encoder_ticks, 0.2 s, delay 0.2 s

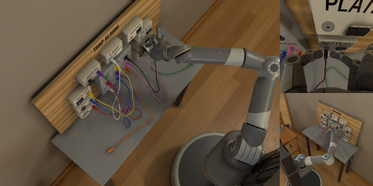R joints 65 63 98 106 98 -60 -24, 766 -28 172, 77 8 -63, 11 -99 0, 19, tips 0 -22 158, 30 125 157, 0 20 160, -30 125 157. Torso joints 503. Base. Camera 234 574 1490, 26 -28 -92, -70 -71 3
2786,2761,3163,3252,3163,1365,1773,19,0,-22,158,30,125,157,0,20,160,-30,125,157,503,0,0,2048

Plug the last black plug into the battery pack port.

2787,2761,3165,3252,3165,1365,1772,20,0,-23,157,30,125,157,0,21,160,-30,125,157,503,0,0,2048
